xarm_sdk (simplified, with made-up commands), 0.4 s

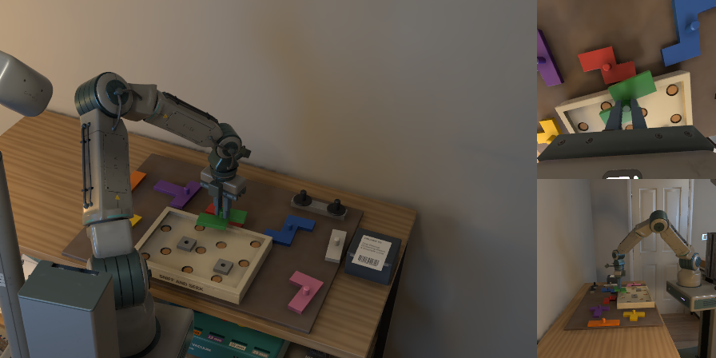R 526 -99 103, 0 0 -100, -33 -94 0, 15. Base. Camera -980 -472 1363, 79 14 -59, 21 -98 6
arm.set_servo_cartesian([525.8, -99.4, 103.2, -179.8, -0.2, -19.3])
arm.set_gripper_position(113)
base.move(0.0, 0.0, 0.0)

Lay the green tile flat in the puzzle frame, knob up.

arm.set_servo_cartesian([433.7, -104.3, 97.8, -179.8, 0.2, -25.3])
arm.set_gripper_position(64)
